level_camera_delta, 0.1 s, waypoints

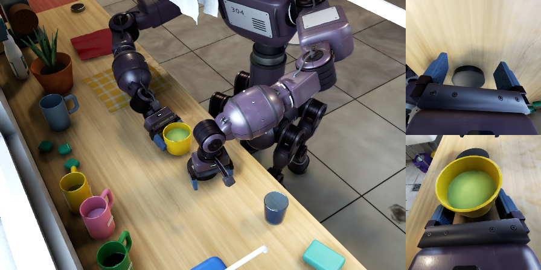R -138 932 933, 62 40 -68, -74 0 -68, 82. L -19 917 749, 0 100 0, -95 0 -31, 94. Camera 966, -3 70 71, 100 5 0

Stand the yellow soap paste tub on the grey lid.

R500480500501500499492 L514450454500500501500
